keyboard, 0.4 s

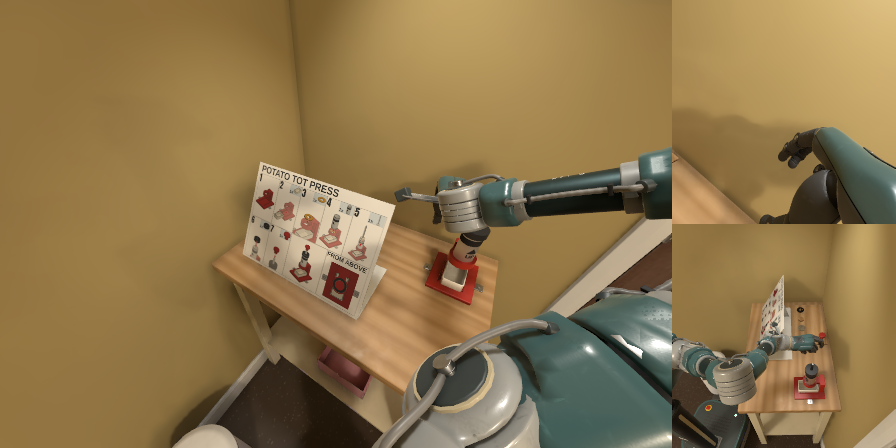R 264 352 492, 17 88 43, 32 -47 82, 63, tips 15 8 124, 24 86 126, 6 86 125, -10 40 66, -21 39 60. Base. Camera 563, 0 64 77, 100 0 0

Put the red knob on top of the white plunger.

> a32 f26 w35 k1 q24 l10
